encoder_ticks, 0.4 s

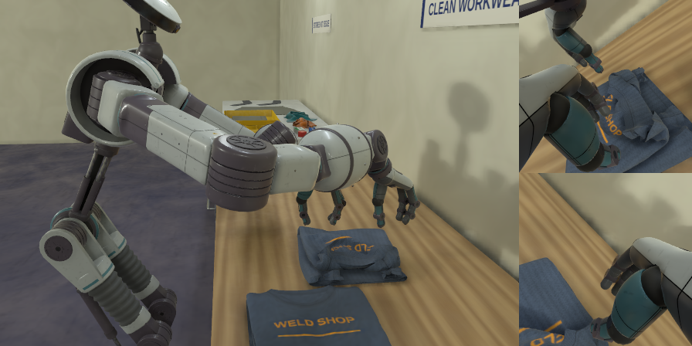R joints 98 54 -83 103 59 -52 34, 786 -211 934, 3 2 -100, 93 37 3, 51, tips 21 22 153, 30 93 155, 6 94 155. L joints 80 8 -74 113 20 -108 79, 587 -196 935, 3 0 -100, -100 1 -3, 51, tips 21 -22 153, 30 -93 155, 6 -93 154. Torso joints 468. Base. Camera 340 -1344 1417, 7 96 -29, 100 -7 0
3162,2667,1106,3216,2718,1456,2438,51,21,22,153,30,93,155,6,94,155,2961,2143,1205,3334,2275,815,2952,51,21,-22,153,30,-93,155,6,-93,154,468,0,0,2048

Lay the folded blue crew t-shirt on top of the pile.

3179,2634,1103,3204,2773,1464,2351,50,21,22,154,30,93,154,6,94,154,3031,2194,1162,3373,2353,791,3058,51,21,-22,153,30,-94,154,6,-93,154,469,0,0,2048
